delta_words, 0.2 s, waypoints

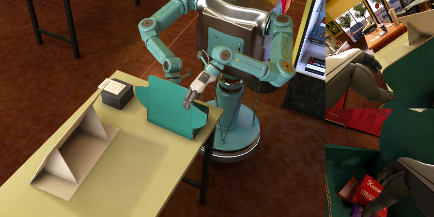R 60 1315 1285, 1 100 0, 8 0 -100, 59, tips 15 -8 124, 21 66 125, 4 68 125. L 104 1123 1162, -28 96 -7, 50 21 84, 62, tips 15 -8 125, 21 -86 125, 4 -86 125. Base. Camera 1385, 0 71 71, 100 1 0

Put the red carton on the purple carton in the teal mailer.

R down 10 tipaway 0 close 15t500509502i499493498m500498499 L left 3 tipaway 0 open 1t500501500i500500500m500500500 B500500500
